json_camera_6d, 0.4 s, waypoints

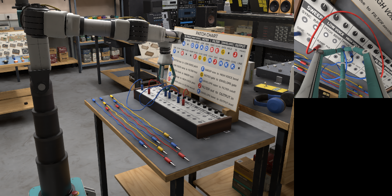R 103 -50 1641, 3 94 33, 59 26 -76, 2, tips 0 -5 199, 9 4 199, -7 3 199. Base. Camera 607, -2 -94 -34
{"arm": {"position": [0.103, -0.050, 1.641], "rotation": [0.806, -0.218, 0.551, 0.592, 0.256, -0.765], "gripper": 0.002, "thumb": [0.000, -0.005, 0.199], "index": [0.009, 0.004, 0.199], "middle": [-0.007, 0.003, 0.199]}, "base": [0.000, 0.000, 0.000]}

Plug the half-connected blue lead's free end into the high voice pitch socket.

{"arm": {"position": [0.105, -0.047, 1.640], "rotation": [0.806, -0.216, 0.552, 0.592, 0.253, -0.765], "gripper": 0.000, "thumb": [0.000, -0.007, 0.198], "index": [0.005, 0.003, 0.197], "middle": [-0.004, 0.002, 0.197]}, "base": [0.000, 0.000, 0.000]}
